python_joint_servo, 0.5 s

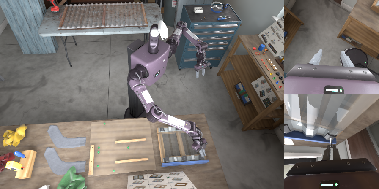R joints 75 24 -101 56 -33 -34 -54, 753 -208 96, 69 -18 -70, 26 97 0, 8. L joints 90 111 -95 133 -64 -5 90, 356 388 204, 35 -12 -93, -34 -94 -1, 62. Torso joints 789. Base. Camera 621 -800 1404, -37 44 -82, 76 65 2
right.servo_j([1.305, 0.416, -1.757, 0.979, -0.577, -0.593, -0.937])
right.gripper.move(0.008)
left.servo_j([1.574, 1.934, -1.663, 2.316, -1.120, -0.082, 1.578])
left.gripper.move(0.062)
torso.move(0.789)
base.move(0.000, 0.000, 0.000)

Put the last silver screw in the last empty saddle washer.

right.servo_j([1.288, 0.401, -1.766, 0.950, -0.552, -0.583, -0.946])
right.gripper.move(0.000)
